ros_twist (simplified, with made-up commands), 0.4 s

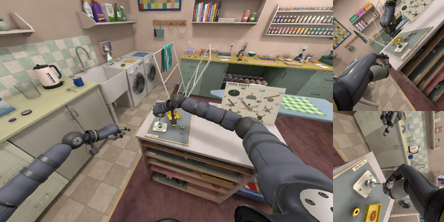R 658 -142 135, 44 -16 -88, 35 94 0, 5, tips 15 32 124, 15 60 126, 7 44 66, -10 42 58, -21 41 53. L 585 114 98, 20 -29 -94, -54 77 -35, 0, tips 33 -78 95, 29 -109 121, 6 -40 64, -9 -37 59, -22 -37 54. Base. Head -17 40. Camera 132 -24 628, 73 -23 -64, -29 -96 0

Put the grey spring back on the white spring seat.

right_twist: {linear: {x: 0.014, y: 0.006, z: -0.005}, angular: {x: 0.00, y: 0.00, z: 0.00}}
right_gripper: {position: 0.000}
right_thumb: {thumb_x: 0.000, thumb_y: 0.000, thumb_z: 0.000}
right_index: {index_x: 0.000, index_y: 0.000, index_z: 0.000}
right_middle: {middle_x: 0.000, middle_y: 0.000, middle_z: 0.000}
right_ring: {ring_x: 0.000, ring_y: 0.000, ring_z: 0.000}
right_little: {little_x: 0.000, little_y: 0.000, little_z: 0.000}
left_twist: {linear: {x: 0.000, y: 0.000, z: 0.000}, angular: {x: 0.00, y: 0.00, z: 0.00}}
left_gripper: {position: 0.000}
left_thumb: {thumb_x: 0.000, thumb_y: 0.000, thumb_z: 0.000}
left_index: {index_x: 0.000, index_y: 0.000, index_z: 0.000}
left_middle: {middle_x: 0.000, middle_y: 0.000, middle_z: 0.000}
left_ring: {ring_x: 0.000, ring_y: 0.000, ring_z: 0.000}
left_little: {little_x: 0.000, little_y: 0.000, little_z: 0.000}
cmd_vel: {linear: {x: 0.000, y: 0.000}, angular: {z: 0.000}}
head: {pan: 0.00, tilt: 0.00}
